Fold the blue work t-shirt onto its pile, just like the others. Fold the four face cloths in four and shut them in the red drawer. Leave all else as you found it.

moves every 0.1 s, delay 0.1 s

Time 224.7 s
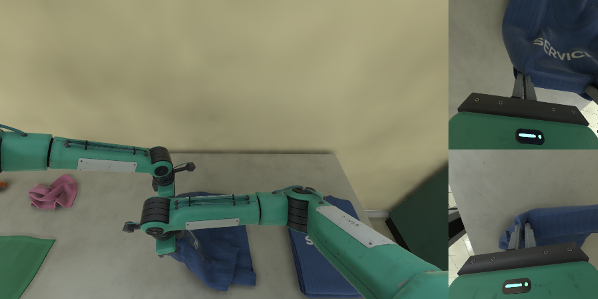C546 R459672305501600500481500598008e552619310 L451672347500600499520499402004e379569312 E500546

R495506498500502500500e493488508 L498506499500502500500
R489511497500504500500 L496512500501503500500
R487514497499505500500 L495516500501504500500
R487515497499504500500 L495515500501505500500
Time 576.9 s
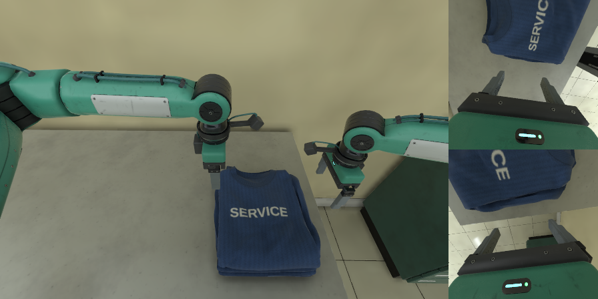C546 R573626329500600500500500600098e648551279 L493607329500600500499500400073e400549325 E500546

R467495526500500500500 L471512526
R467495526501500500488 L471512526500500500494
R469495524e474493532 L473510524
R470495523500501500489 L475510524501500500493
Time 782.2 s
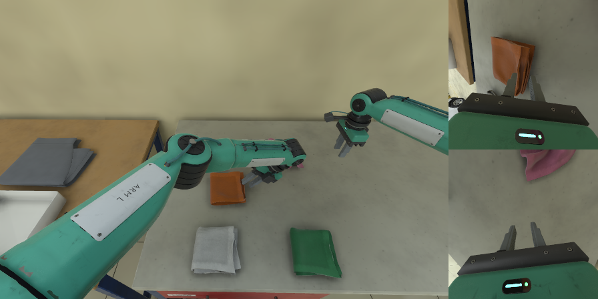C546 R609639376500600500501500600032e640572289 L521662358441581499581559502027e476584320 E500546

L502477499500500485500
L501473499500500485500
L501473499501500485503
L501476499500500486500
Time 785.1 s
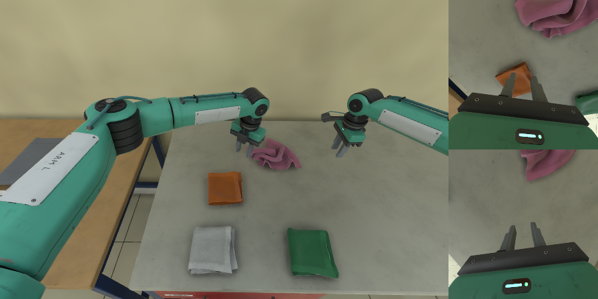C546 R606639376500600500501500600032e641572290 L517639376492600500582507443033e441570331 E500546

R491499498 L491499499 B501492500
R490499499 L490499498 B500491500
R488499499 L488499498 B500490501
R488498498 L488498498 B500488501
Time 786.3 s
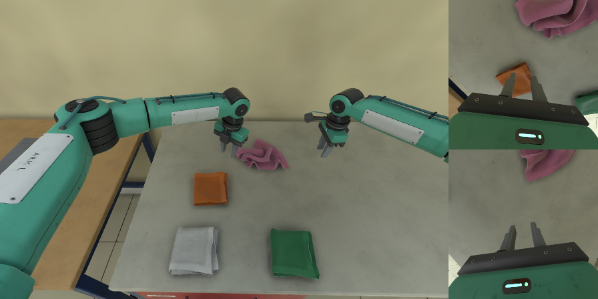C546 R591639376500600500501500600032e637573294 L502639375492600500582507443033e426570330 E500546

R484499498 L483499498500501500500e488496499 B500484500
R482498498e492499509 L482499498e489497499 B500483500
R482498498 L483498498 B501483500
R482499499 L482500499 B501483501
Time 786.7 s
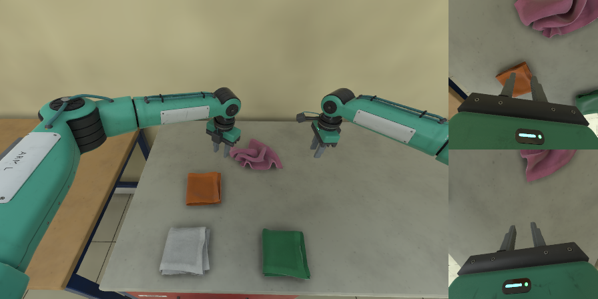C546 R584638375501600500501500600032e634573297 L495638375492600500582507442033e420569330 E500546

R482500498 L482500499 B501482500
R481499498 L481500499 B500482500
R482498498 L482499498 B500482500
R482498498 L482499497 B501482501
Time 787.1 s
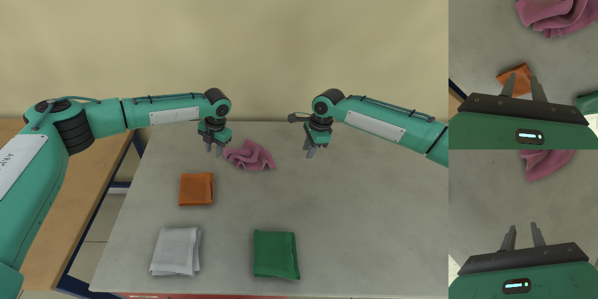C546 R577639375501600500501500600032e631574300 L488639375492600500581507442033e413569328 E500546

R481498498 L481499498 B501481501
R481500499 L481499499 B501482500
R482499499 L482499499 B500482500
R482498498 L482498498e489496497 B500482500
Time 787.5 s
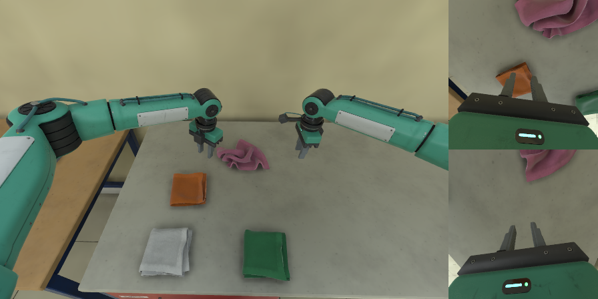C546 R570639375501600500501500600032e628574303 L480639375492600500581507442033e407569326 E500546

R482498498 L482499498 B500482500
R482499498e490500508 L482499498 B501483500
R482499498e489500509 L482500499 B501483501
R482499499e490500508 L482499499 B501483501
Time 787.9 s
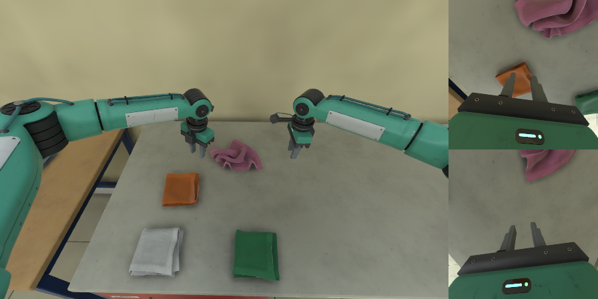C546 R563639375501600500501500600032e625575305 L474639375492600500581507442033e402568325 E500546

R483499498e490500508 L483499499 B501483500
R484499498 L484498498 B500484500
R485499498 L485498498 B500484500
R484499498 L485499498 B500485500
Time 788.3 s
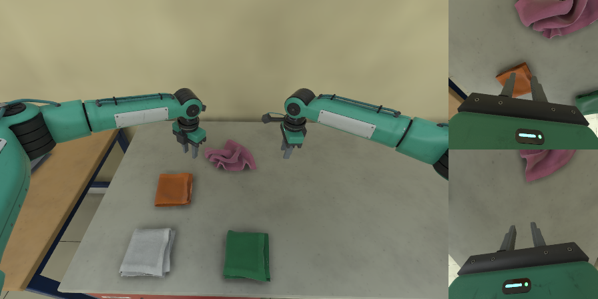C546 R556639374501600500501500600032e621574309 L467638374492600500581507442033e396567322 E500546

R485498498 L485499499 B501485500
R486500499500501501500 L486500499 B501486501
R486499499 L486499499 B501487501
R487499498 L487499499 B500488500
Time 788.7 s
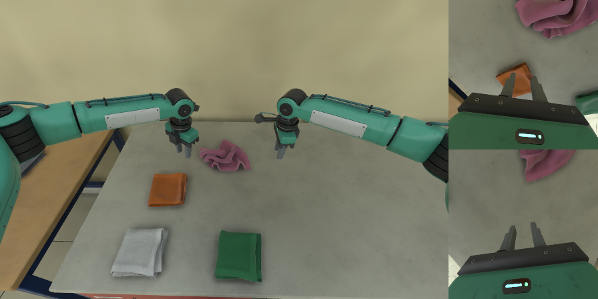C546 R550639374500600500502500600032e618575311 L461639374492600500581507442033e392567320 E500546

R488498498 L487499498 B500488500
R489499498 L489499498 B500488500
R490499498 L490499499 B500489500
R491500499 L491499499 B500490500
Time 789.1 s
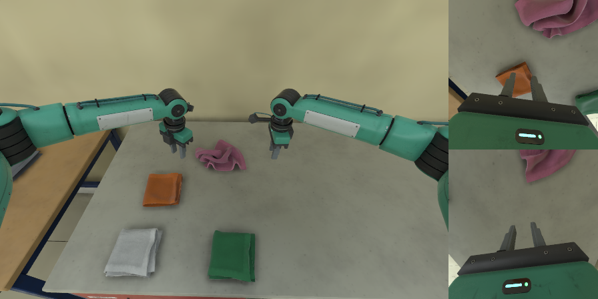C546 R546638374500600500502500600032e616575312 L457638374492600500581507442033e388567319 E500546

R491499499 L491499499 B501491500
R491499499 L491499499 B501492500
R492499499 L492500499 B500493500
R494499499 L494500498 B500494500
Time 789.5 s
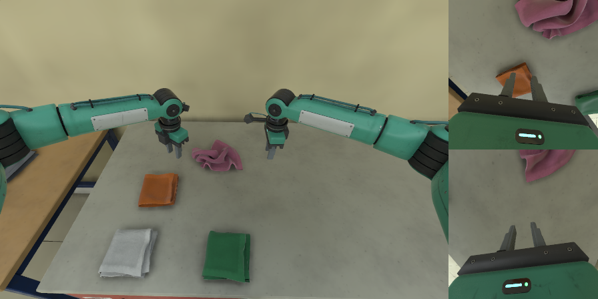C546 R542639374500600500502500600032e613576314 L453639374492600500582507442033e386567317 E500546

R495498498 L495499498 B500495500
R496498498 L496498499 B500496500
R497499499 L497499499 B500496501
R498499499 L497499499
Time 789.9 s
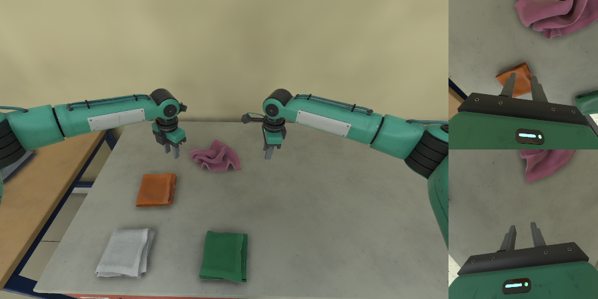C546 R540638374500600500502500600032e612576315 L451638374492600500581507442033e385567316 E500546

R498499499 B500498500
hold
hold
hold
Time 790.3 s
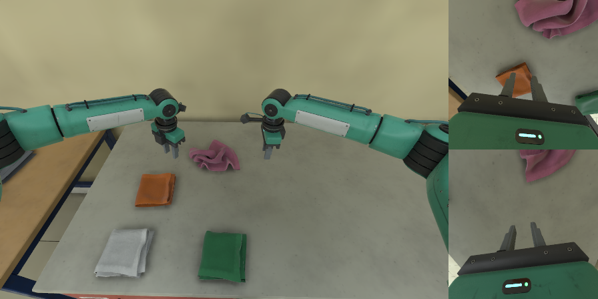C546 R540638374500600500502500600032e612576315 L451639374492600500581507442033e384567316 E500546

R496500501 L504500503500507499500
R492501504501500500500 L508501506500514498500
R489503505 L510503508501517498500
R489503505501500500500 L510503507501517498497
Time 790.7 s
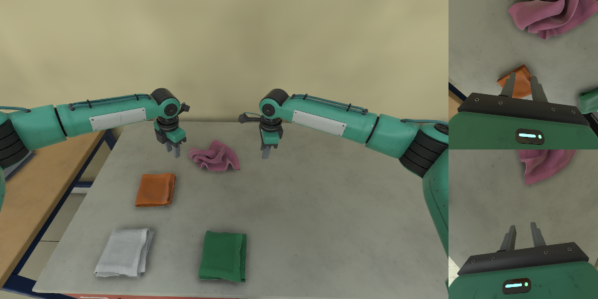C546 R538639375500600500502500600032e610577316 L453639376493600501574505433033e386568317 E500546

R489503505501500500500 L510504506501517498500
R489504504502500500500 L510504506500517498500
R489505504 L510504506500517498500
R489505504501500500497 L510504506501517498500
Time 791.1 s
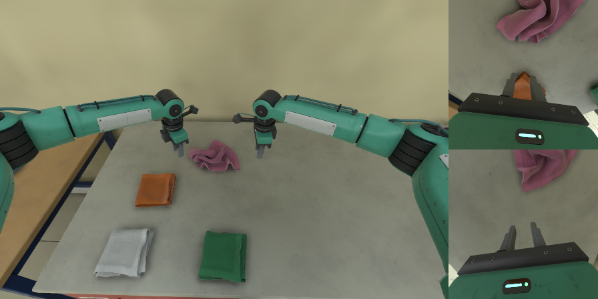C546 R533641378500600502502498600032e606578318 L457641379497600502555504416030e389569318 E500546

R489505504501500500500 L509505505501517498500e508501504
R489506503 L510506503501516498500
R489506503501499500500 L510506503501515499500
R489507503 L509507503501513500500
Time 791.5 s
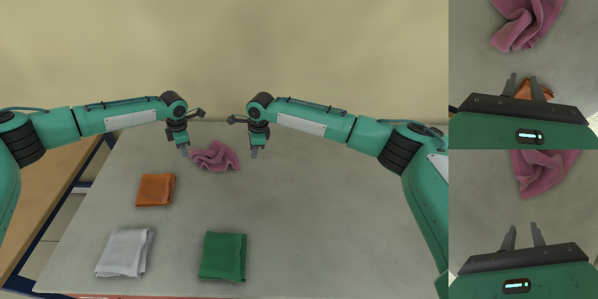C546 R528644380500600503502497600032e602579320 L461644382500600503533503406030e392570320 E500546

R488508503501500500500 L509507503501512500500
R487509503 L509509502501512500500
R487509503501500500500 L509510502501512501500
R487510503 L509510501501512501500
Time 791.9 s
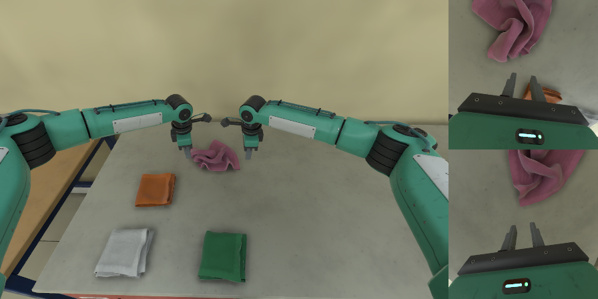C546 R523647381500600504501496600029e596581321 L465648383500600504516504401030e395572321 E500546

R488510502501500500500 L510510501501512500500
R488510501 L509510501501511500500
R493506501501500500500 L505506500
R497502500 L502502499500502500500
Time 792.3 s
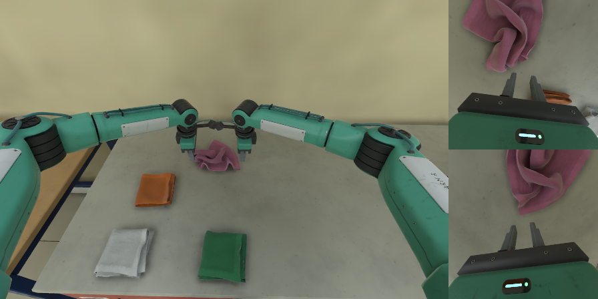C546 R518652383500600505501495600029e590584322 L469652384500600505499505400030e399575323 E500546

hold
hold
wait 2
R501499499 L501498499
hold
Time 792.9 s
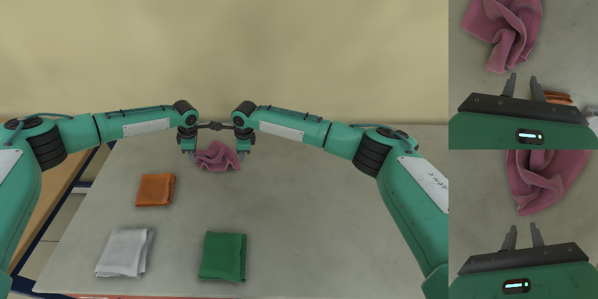C546 R518652383500600505501495600029e590584322 L469652384501600505499505400030e399575323 E500546

R501499499 L501498499
hold
hold
R498502500 L502503498500507500500
R496504501500499500503 L503508498500514500500
